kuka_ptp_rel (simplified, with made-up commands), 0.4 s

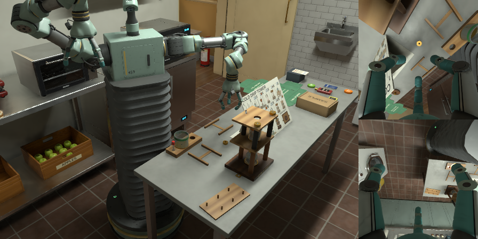R joints -29 134 68 100 -97 136 91, 363 -267 607, 0 0 -100, 0 100 0, 142, tips 0 -82 147, 71 41 147, -71 41 147. L joints 105 83 -111 127 -124 102 -75, 335 410 252, 0 0 -100, 6 -100 0, 59, tips 0 37 147, 33 -19 147, -33 -18 146. Torso joints 486. Base. Camera 1543 -372 1001, -80 33 -51, 38 92 -1

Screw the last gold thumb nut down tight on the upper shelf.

R: PTP_REL {A1 0.07, A2 -0.01, A3 0.00, A4 0.01, A5 0.01, A6 0.05, A7 -0.02}
L: PTP_REL {A1 -12.37, A2 -4.19, A3 -5.81, A4 -4.68, A5 -3.89, A6 -18.64, A7 10.16}
L: GRIP(59.4)
